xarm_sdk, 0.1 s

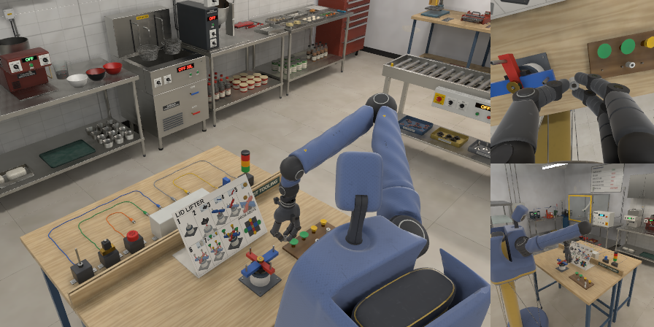R 548 -168 169, 7 -3 -100, -7 -100 3, 5, tips 0 -16 176, 15 13 178, -15 11 178. Base. Camera -509 672 1372, 72 -44 -53, -53 -85 -1
arm.set_servo_cartesian([548.2, -168.1, 168.8, 178.5, -4.1, -3.8])
arm.set_gripper_position(27)
arm.move_thumb(0.0, -15.6, 176.0)
arm.move_index(15.2, 13.0, 177.6)
arm.move_middle(-15.2, 10.5, 178.0)
base.move(0.0, 0.0, 0.0)

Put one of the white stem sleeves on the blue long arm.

arm.set_servo_cartesian([547.5, -130.3, 184.6, 178.4, -1.6, -4.3])
arm.set_gripper_position(0)
arm.move_thumb(0.0, -7.5, 172.8)
arm.move_index(15.2, 6.3, 175.3)
arm.move_middle(-15.2, 3.7, 175.1)
